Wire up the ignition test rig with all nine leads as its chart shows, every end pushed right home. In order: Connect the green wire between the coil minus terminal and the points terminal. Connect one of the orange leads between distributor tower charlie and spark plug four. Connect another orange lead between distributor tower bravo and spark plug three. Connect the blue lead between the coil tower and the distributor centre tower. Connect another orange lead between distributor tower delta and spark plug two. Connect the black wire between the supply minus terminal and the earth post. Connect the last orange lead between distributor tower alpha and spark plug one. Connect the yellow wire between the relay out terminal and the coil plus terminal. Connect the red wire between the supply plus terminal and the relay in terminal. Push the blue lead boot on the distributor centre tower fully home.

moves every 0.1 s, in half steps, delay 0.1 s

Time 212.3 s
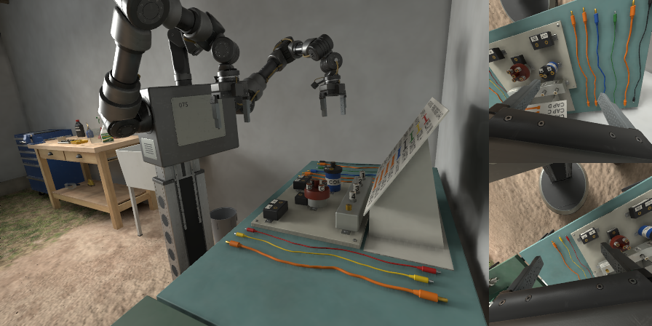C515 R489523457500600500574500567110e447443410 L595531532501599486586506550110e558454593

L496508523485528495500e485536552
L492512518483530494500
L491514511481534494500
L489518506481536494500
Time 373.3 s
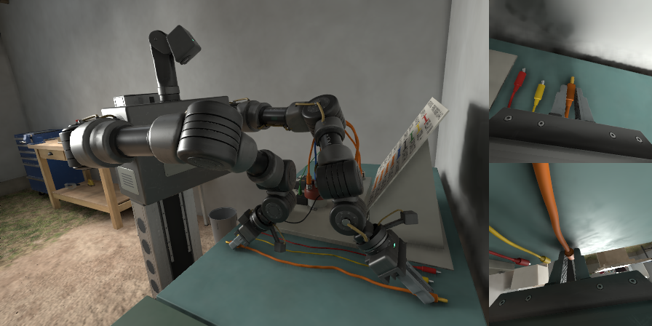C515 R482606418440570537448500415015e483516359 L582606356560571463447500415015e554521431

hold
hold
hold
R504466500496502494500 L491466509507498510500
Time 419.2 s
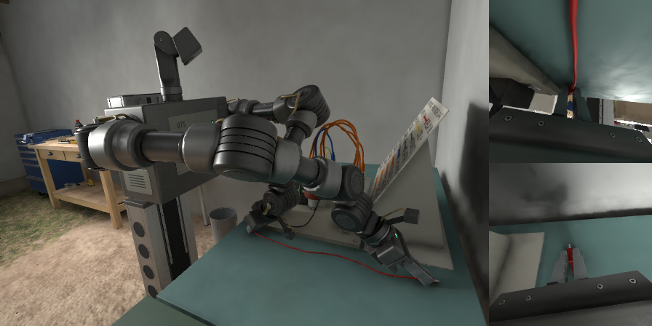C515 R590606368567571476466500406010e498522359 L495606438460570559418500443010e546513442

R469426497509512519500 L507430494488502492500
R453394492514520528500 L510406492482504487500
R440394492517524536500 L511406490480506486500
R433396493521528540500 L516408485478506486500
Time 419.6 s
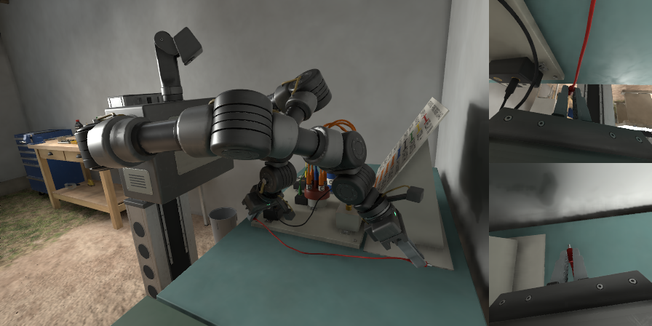C515 R583591367553581476457501410010e496512357 L497592436466578552416500445010e548502446

R423400496527530543500 L520410480474506486500
R417402499528532544500e488414525 L521412479472506485500
R412398506531534543500e484400535 L523410479471508482500e484400550
R408396513535534540500e477398536 L524408482471508482500e480402554
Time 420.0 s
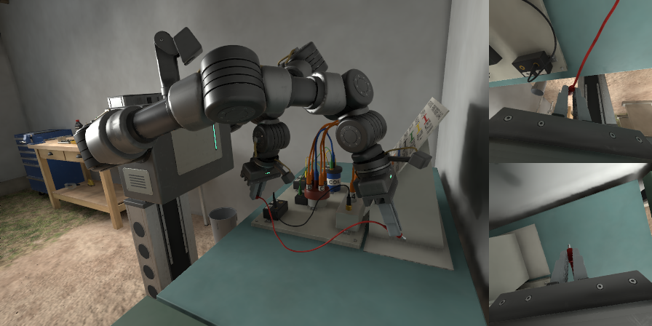C515 R567572366523596484439501421010e494496360 L501574432477590537414499449010e547483454

R406394519535536538500e469404530 L527408479469508481500
R406396523537536534500e463414518 L532408477468508483500
R407396530538536533500e455424506 L539408478466508482500
R405398536541538530500e445430486 L545408479464508482500
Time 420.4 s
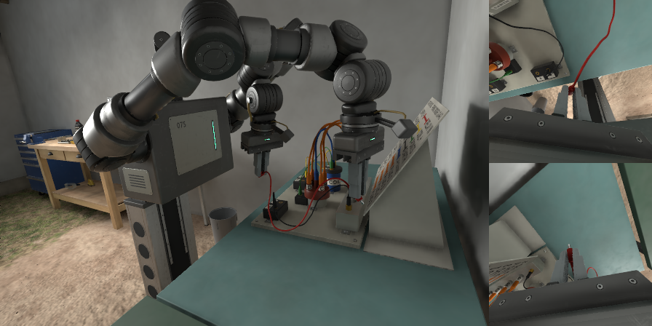C515 R549551370497600506421502438010e488476365 L507554428491598517411500454010e543464467

R404402542543538526500e432440462 L550410481464506482500
R402406550543540522500e414452432 L560410484462508483500
R402410556542542519500e402480401 L569412483458508481500
R403422563544542515500e399524370 L581420486455508482500
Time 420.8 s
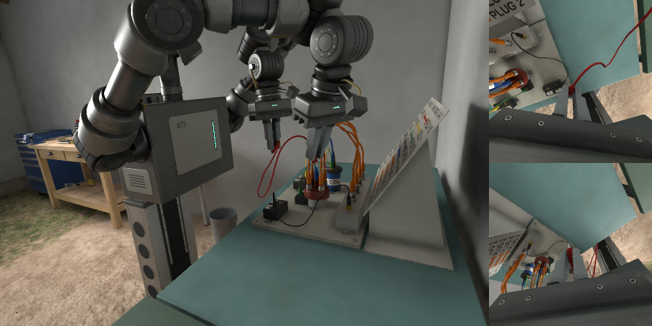C515 R529532379487592536407501463010e474464357 L518536425504599491409500459010e541452485

R403432568541544512500 L594426488454508481500
R407448570536546508500 L603438490452510480500
R412462568531548503500 L607450492449508481500
R422474561528546502500 L601464495451508482500
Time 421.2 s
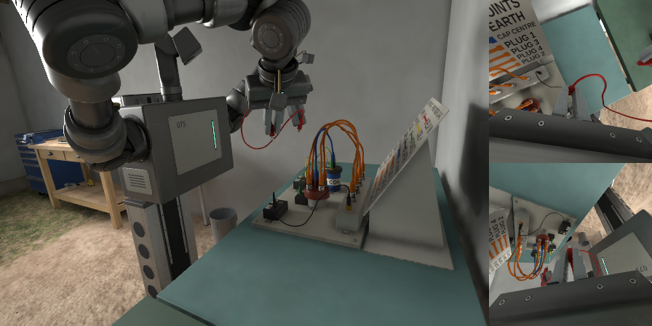C515 R510520393496579561400501493010e454475330 L538522422516589458406500465010e546451507

R437482551522540501500 L587476498456506485500
R457492536513528500500 L560486499468504488500e531546562
R475496521507520499500 L538494498479502493500e518532541
R489498510 L517498497488502497500
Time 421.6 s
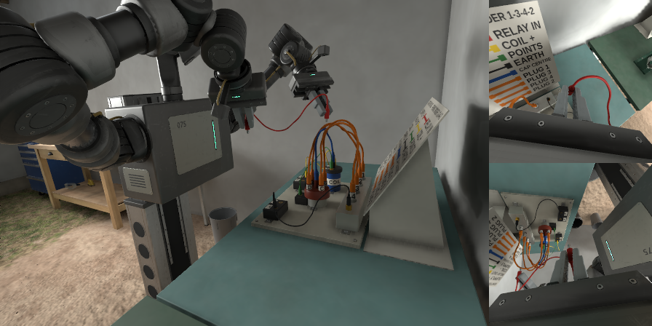C515 R499517402513572569402500518010e442490317 L554517422522573435405500469010e555462525

L505500498
L500500500500500500500
hold
hold
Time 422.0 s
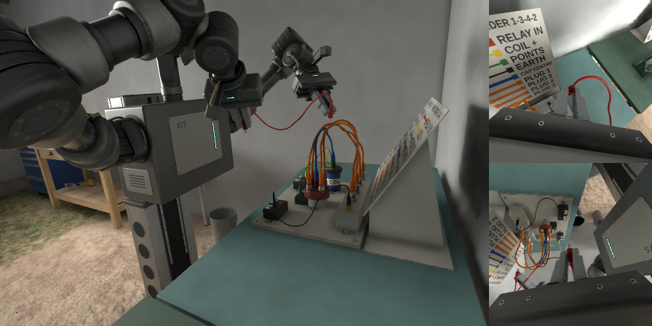C515 R498517403515571569402500521010e440491316 L555517422522571433405500469010e557465528

hold
B500500503
B500500511
B500500524
L501500503 B500500537
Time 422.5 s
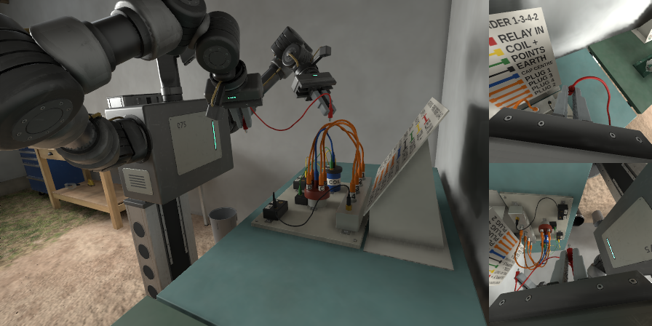C515 R499517404514571569402500520010e442491316 L555517423523571433405500468010e556464529

L502500505 B500500548
B500500556
R501500503 B500500566
B500500572
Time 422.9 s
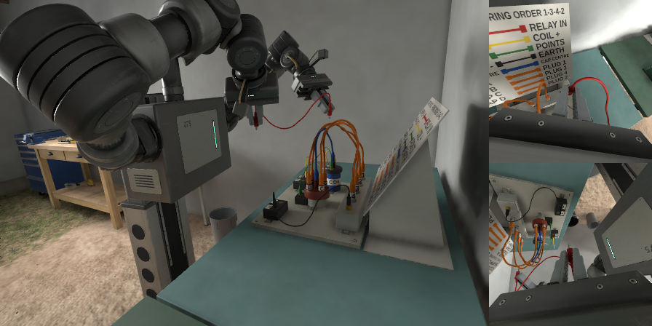C515 R506517413505571570400500507010e462491318 L560517440531571437410500456010e546465545

B500500575
B500500577
L499498502 B500500577
B500500576
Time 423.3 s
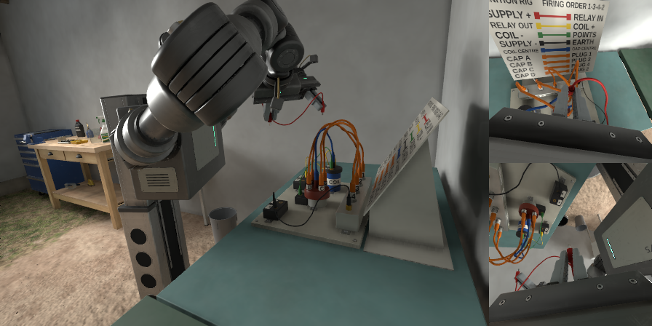C515 R516517431489571570401500484010e494491329 L563517469544571445422500437010e526465568

B500500571
B500500564
B500500556
B500500547
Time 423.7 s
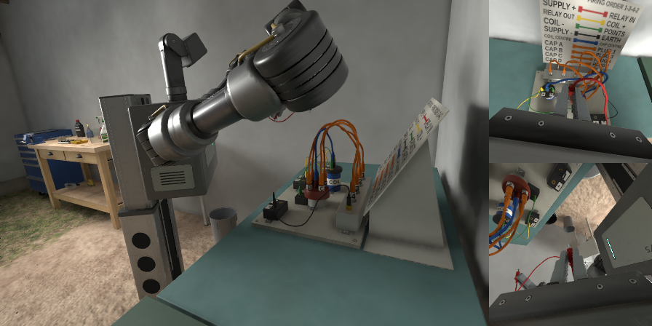C515 R522517450474571566407500464010e522491345 L559517497555571456437500422010e502465586

B500500536
L501500498 B500500524
R499498497 L502500496 B500500511
R500498496 L501500494
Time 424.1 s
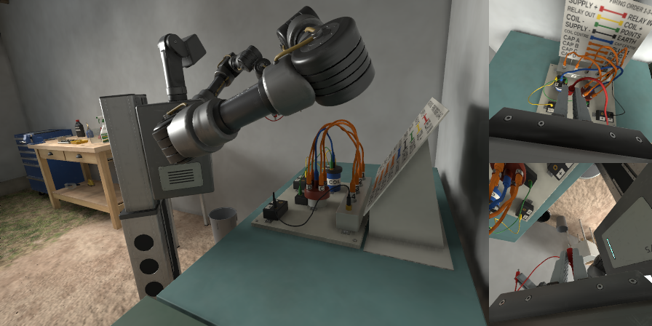C515 R523517460467571562412500453010e535491356 L555517511560571462447500415010e488465593

R500500496
hold
L499500502
hold
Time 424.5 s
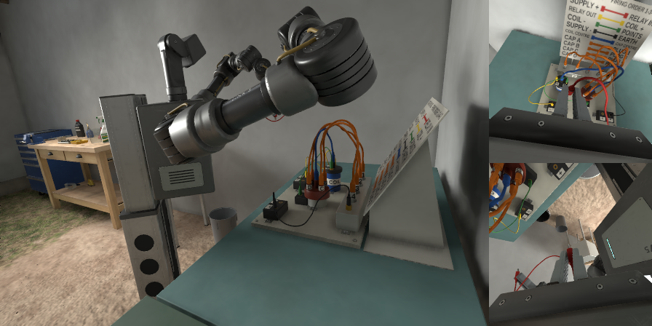C515 R523517459467571562412500453010e535491356 L555517510560571463447500415010e488464593

hold
hold
hold
R500540500 L499540502
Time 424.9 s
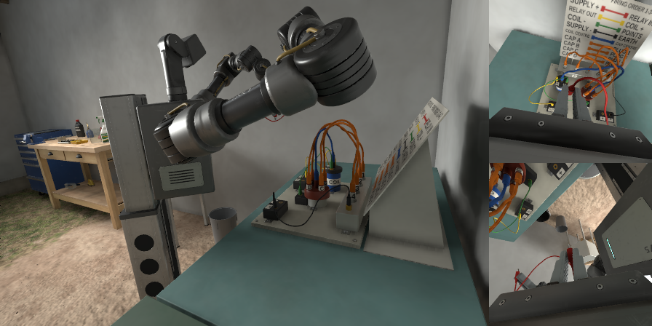C515 R523517460467571562412500453010e535491356 L555517511560571463447500415010e488464593

R501582503 L498582504
R503608503 L500606504
R504612502 L501612503e541552506
R500618500 L499618502e545558503
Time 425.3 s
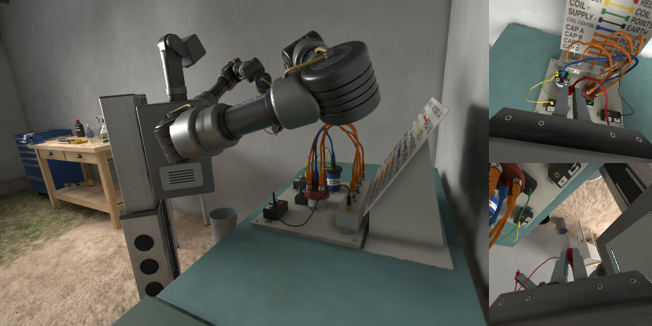C515 R523533460467571562412500453010e537499355 L555533511560571463447500415010e493471594

R498622499500498500500 L497620501
R498622499e509570500 L497620501
R500620500500500500500e505568498 L499620502
R500618500 L499618502
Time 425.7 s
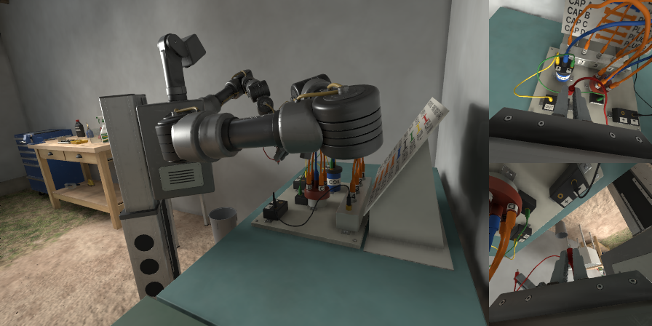C515 R523558460466571562412500452010e540514354 L554558511560571463447500415010e503485595

R500608500 L500608500500498500500
R500590500 L500590500
R499578497 L498578499
R498556499 L497556501e503554508
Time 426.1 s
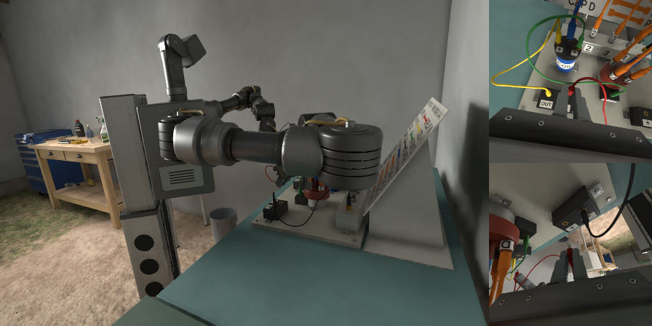C515 R523579460466570562412500452010e540528355 L555579511560571463448500415010e510504596

R498538499 L499536502e499536506
R500520500 L500520500e498520504
R500510500 L498510499e499510502
R500504500 L498504499e500502500
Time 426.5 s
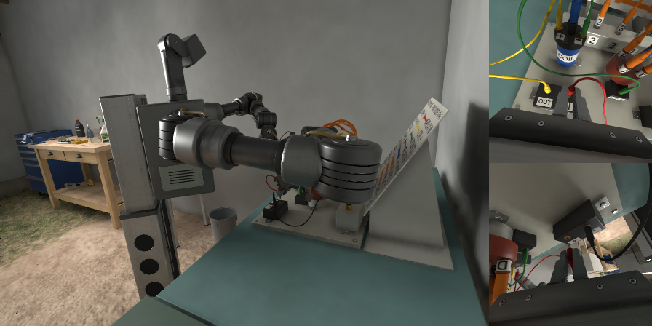C515 R523586460466571562412500452010e539534355 L554586511560571463448500415010e510513597

hold
L500500500
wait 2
R500510500 L500510500
R500520500 L500520500
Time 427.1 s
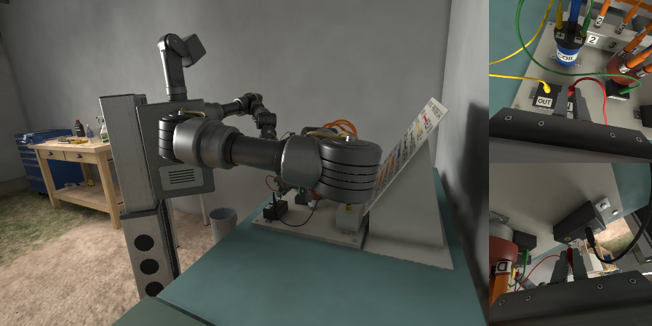C515 R523587460466571562412500452010e539534355 L554586511560571463448500415010e510513597

R500524500 L500522500
R500518500 L503516499
R498514499 L500514500
R500512500 L497512501
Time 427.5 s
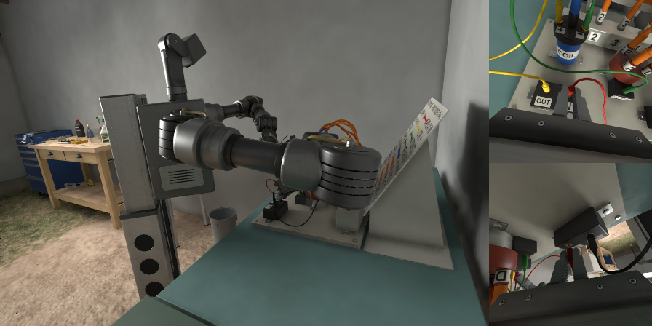C515 R523590460466570562412500452010e539536355 L555590511560571463448500415010e510518598

hold
R500510500 L500510500
hold
hold
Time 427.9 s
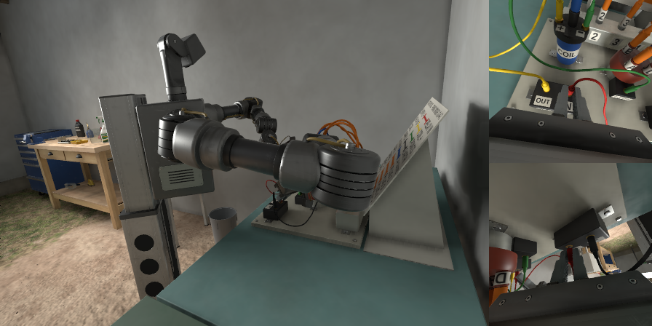C515 R523591460466570563412500452010e539537355 L555591511561570463448500415010e510519598

R500514500 L498514499
R500520500 L498520499
R500524500 L500524500
R500518500 L500524500500502504500
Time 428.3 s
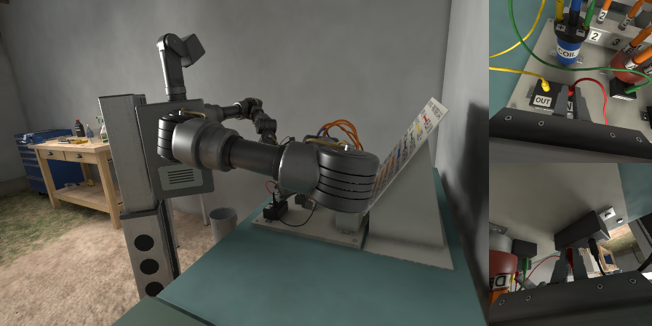C515 R523592460466570563412501452010e539538355 L555592511562570463448501415010e510520598

R501518498
hold
hold
hold
R501510498 L500510500
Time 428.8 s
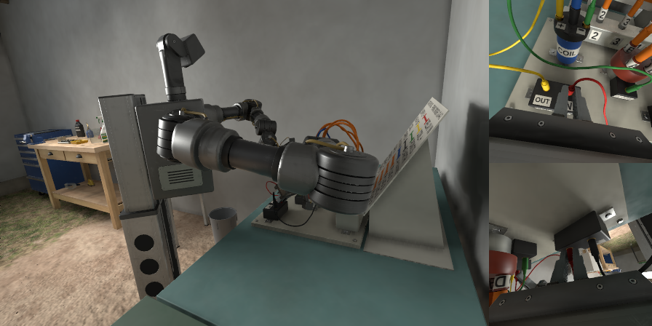C515 R523592460466569564412501452010e538538355 L555592511562569462448500415010e509522599

R501504498496502500510 L498504499502502505510
R501502498496500500508 L498502499502502505508
L498502499501500503500
hold
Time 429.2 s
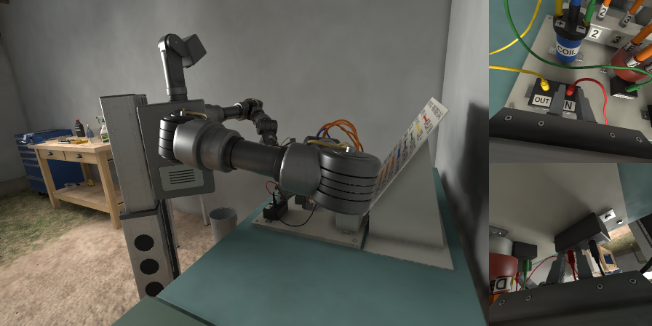C515 R524593460466570563412500452020e538538355 L555592511560571462447500415019e510521599

R498496499 L497496501
R506484492 L493484506
R513470482 L485470509
R522452477e494458480 L482452510
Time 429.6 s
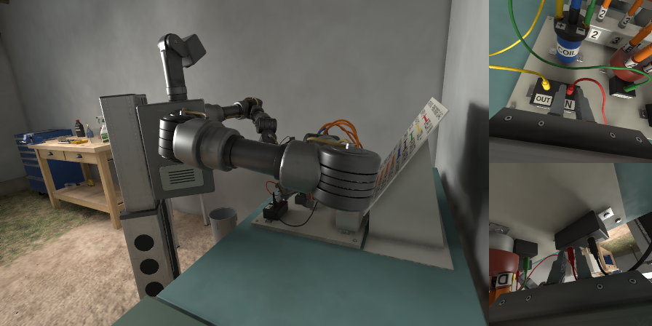C515 R524590459466570562412500452018e539537355 L554590512560571463447500415018e510519599

R524438476 L485436509
R528418482 L491418505e489410495
R524406487 L497408503e485398489
R517394492 L497396501e477394487
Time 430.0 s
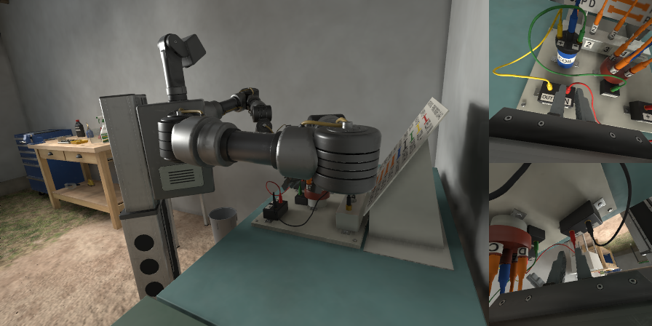C515 R530576455466571562412500453018e537528351 L551576513560570462447500415018e507506599

R509386495498500499500 L500386500e467398490
R505382498496500498500 L499382502501500503500e456398491
R507380499495498498500 L498380504503500503500
R513382495492496494500 L499382506506498507500
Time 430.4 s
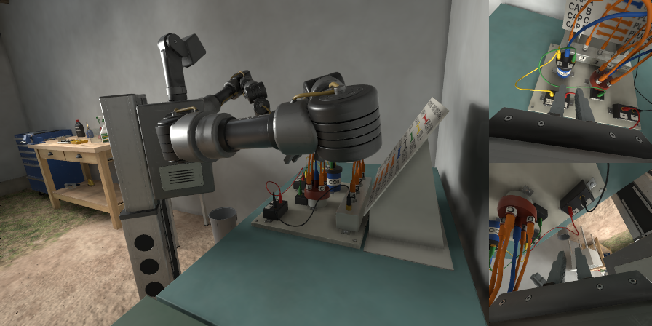C515 R532553454467572561412500453018e537513350 L551553514560571463448500415018e501485597

R519388491488494492500 L501388507507496510500
R530396487481492489500 L502394510509496515500
R539406482475490487500e487374553 L500404515511496518500e459434475
R543426482473490483500e472362557 L499424517511494520500e470442469
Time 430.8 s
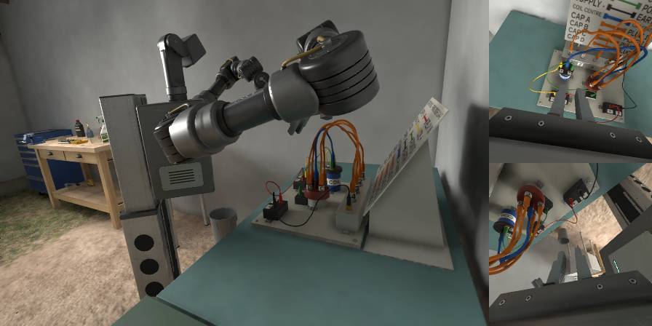C515 R537530451469580552414500449018e537495356 L551530515554578468449500414018e491469595

R544444481473490483500e462370560 L498444519511494518500
R537462482478490486500e466400555 L499462513509494515500
R529478485484494491500e475434541 L500478509506496511500
R518492490492498494500 L503490503504498506500
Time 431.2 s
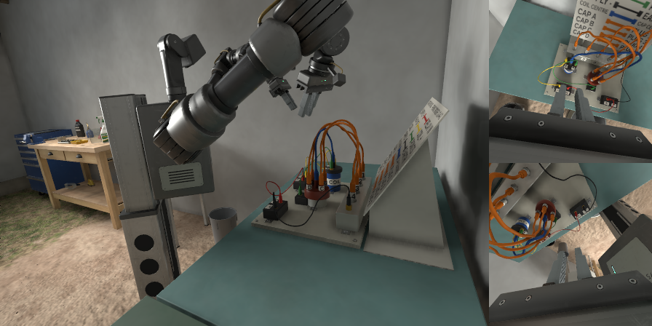C515 R544519448475590536418500443018e530470367 L550519519546585475453499412018e486459589

L502496501
R503502499498500499500
hold
hold
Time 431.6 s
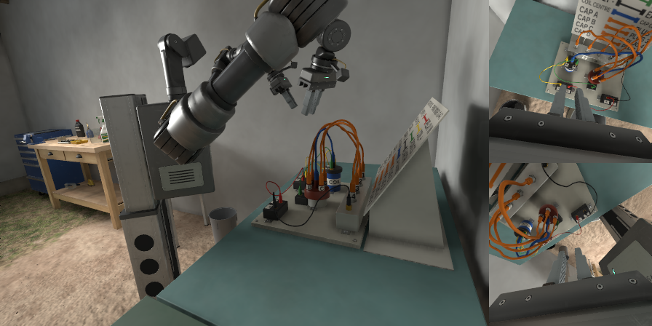C515 R546518447476591533418500443018e528466369 L550518519544587477453500412018e486458588

hold
hold
R500502500
hold
hold
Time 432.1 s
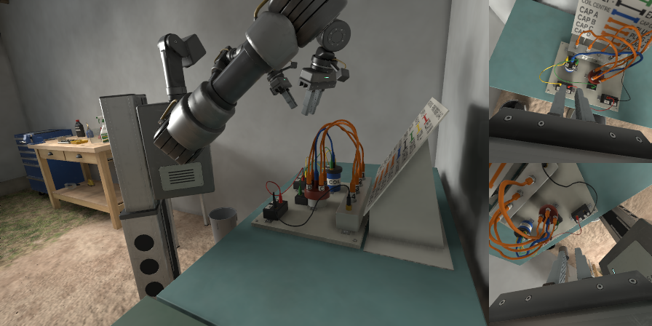C515 R546518447477591533418500443018e528466370 L550518519544587477453500412018e486458588

hold
R500514504508516501494e501522470
R499528506515532505500e504550443
R500538504519542506500e506570428
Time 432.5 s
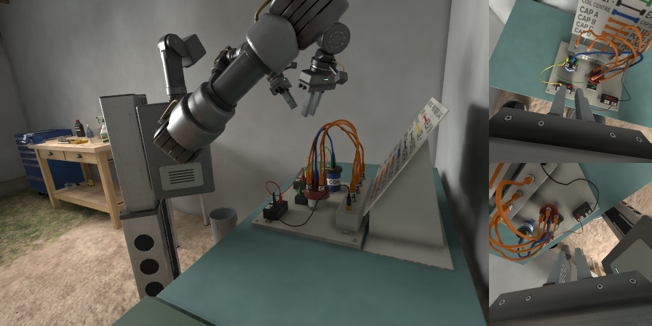C515 R546520448478590537414501448016e528467368 L550518520544586476453500412018e486458588

R502540505522546505500e505576427
R503542508522548505500e498572431
R501544512523550506500e492570435
R505550513524550504500
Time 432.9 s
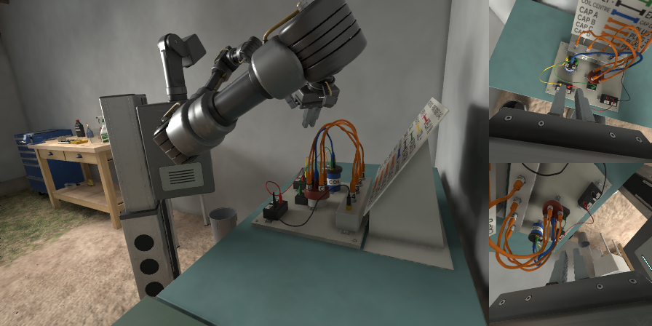C515 R547529449490583555402502479012e529482354 L551518519544587476453500412018e486458588

R508556517525548503500
R512566521527548499500
R517570525528546497500
R518572528526542496500
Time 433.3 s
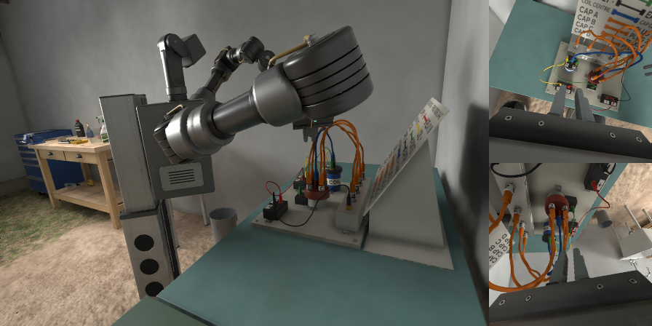C515 R548541453510572569401502513012e529495345 L550518519544587476453500412018e486458588

R516572527524540496500
R515566525520536494500
R513560524517532492500e526556521
R511550520512526492500e526544525
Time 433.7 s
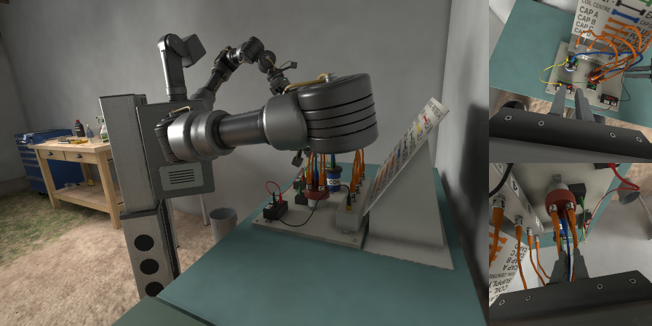C515 R552555459532559574408500539012e532509345 L550518519544587476453500412018e486458588

R508542517509520495500
R505530513508514497500
R503518508505510498500
R503508503
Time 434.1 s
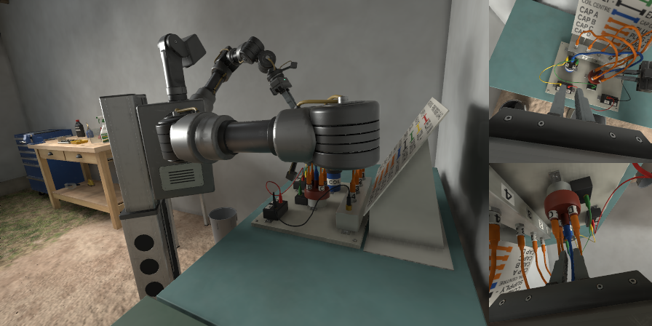C515 R553563462543554573414500551012e536518349 L550518519544587476453500412018e486458588

hold
hold
hold
R504506506
R508512512
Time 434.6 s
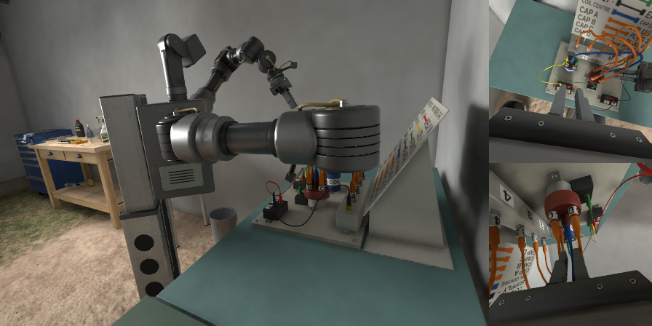C515 R554563462544553572415500552012e537519350 L550518519544587476453500412018e486458588

R511516518
R511514518
R512514517
R510512516
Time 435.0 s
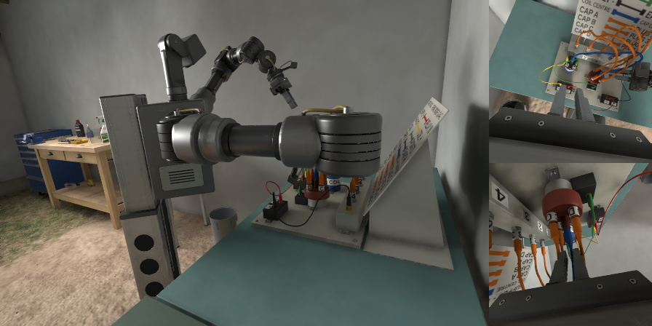C515 R556566466544553572415500552012e539522353 L551518519544587476453500412018e486458588

R509510513
R508510512
R507510510
R507508510
